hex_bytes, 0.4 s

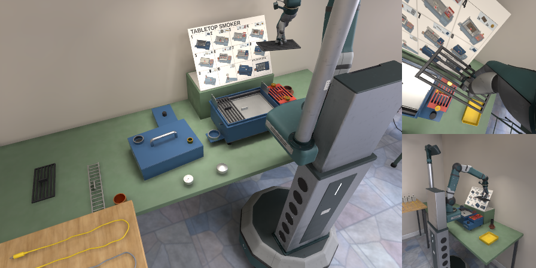R 377 582 1234, 5 85 -53, -8 53 84, 0, tips 40 63 112, 22 49 122, 5 41 112. Base. Camera 960, -2 69 72, 100 3 0

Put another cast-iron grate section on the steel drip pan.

8E17999467DC5F251EFFF800800800800800800800800800800800800
